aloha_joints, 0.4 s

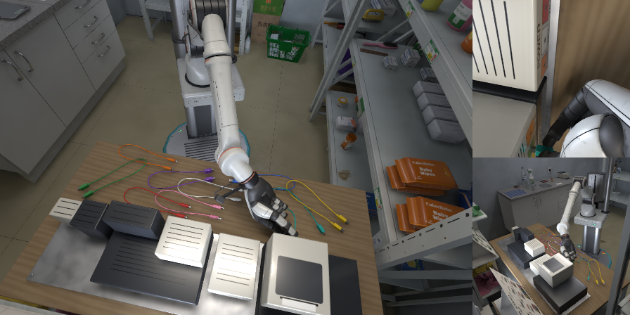R joints 0 44 90 79 35 62, 869 139 106, 81 58 -2, -6 5 -100, 0, tips 20 52 176, 23 79 178, 9 64 89, -14 61 79, -31 59 72. Torso joints 507. Base. Camera 1026 -108 810, -54 18 -82, 24 97 5
[0.001, 0.760, 1.578, 1.385, 0.605, 1.084, 0.00, 0.020, 0.052, 0.176, 0.023, 0.079, 0.178, 0.009, 0.064, 0.089, -0.014, 0.061, 0.079, -0.031, 0.059, 0.072, 0.507, 0.000, 0.000, 0.000]

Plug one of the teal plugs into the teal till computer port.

[0.003, 0.767, 1.562, 1.373, 0.605, 1.101, 0.00, 0.025, 0.072, 0.170, 0.026, 0.060, 0.171, 0.009, 0.064, 0.089, -0.014, 0.062, 0.079, -0.030, 0.059, 0.073, 0.507, 0.000, 0.000, 0.000]
